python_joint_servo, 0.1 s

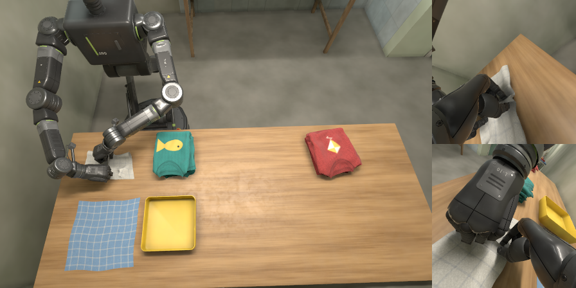R joints 79 8 -82 29 114 -74 -76, 596 -59 15, -9 -3 -100, -2 100 -3, 0, tips 16 38 125, 16 51 125, 6 44 68, -10 40 60, -21 40 54. L joints 73 15 -82 73 89 -53 -39, 510 -62 16, 8 0 -100, -2 100 0, 0, tips 13 -39 124, 16 -56 126, 7 -43 73, -10 -40 65, -21 -39 58. Torso joints 270. Base. Camera 969 443 1074, -42 2 -91, 7 100 -1
right.servo_j([1.372, 0.136, -1.425, 0.508, 1.982, -1.295, -1.328])
right.gripper.move(0.000)
right.move_thumb(0.016, 0.038, 0.125)
right.move_index(0.016, 0.051, 0.125)
right.move_middle(0.006, 0.044, 0.068)
right.move_ring(-0.010, 0.040, 0.060)
right.move_little(-0.021, 0.040, 0.054)
left.servo_j([1.274, 0.257, -1.438, 1.280, 1.548, -0.930, -0.684])
left.gripper.move(0.000)
left.move_thumb(0.013, -0.039, 0.124)
left.move_index(0.016, -0.056, 0.126)
left.move_middle(0.007, -0.043, 0.073)
left.move_ring(-0.010, -0.040, 0.065)
left.move_little(-0.021, -0.039, 0.058)
torso.move(0.270)
base.move(0.000, 0.000, 0.000)

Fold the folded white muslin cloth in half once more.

right.servo_j([1.369, 0.132, -1.426, 0.497, 1.981, -1.294, -1.335])
right.move_thumb(0.017, 0.057, 0.117)
right.move_index(0.019, 0.034, 0.118)
right.move_middle(0.006, 0.044, 0.065)
right.move_ring(-0.010, 0.041, 0.057)
right.move_little(-0.021, 0.041, 0.052)
left.servo_j([1.271, 0.255, -1.441, 1.274, 1.547, -0.932, -0.688])
left.move_thumb(0.017, -0.059, 0.116)
left.move_index(0.020, -0.033, 0.117)
left.move_middle(0.007, -0.043, 0.070)
left.move_ring(-0.010, -0.040, 0.062)
left.move_little(-0.020, -0.039, 0.056)
